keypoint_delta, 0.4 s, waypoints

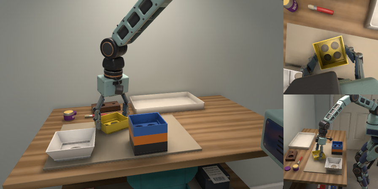R -123 308 742, -11 98 17, 81 -1 59, 100. Camera 345, -1 27 96, 100 3 0

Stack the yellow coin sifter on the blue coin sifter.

R508429488502500514502500492
